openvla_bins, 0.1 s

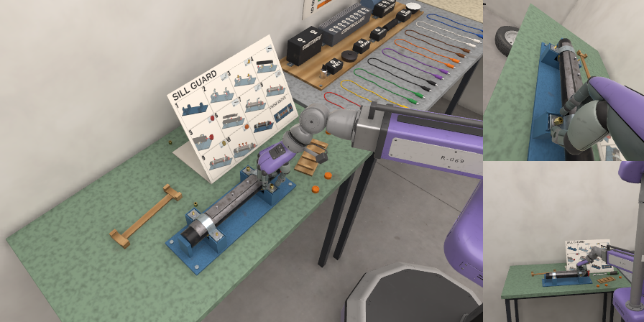R 85 65 1070, 1 66 75, -95 25 -20, 7, tips 15 30 122, 15 69 123, 6 36 86, -8 31 78, -18 32 70. Base. Camera 929, -2 -66 -75

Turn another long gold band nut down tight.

128 128 128 128 120 119 14 128 128 128 128 128 128 128 128 128 128 128 128 128 128 128 128 128 128
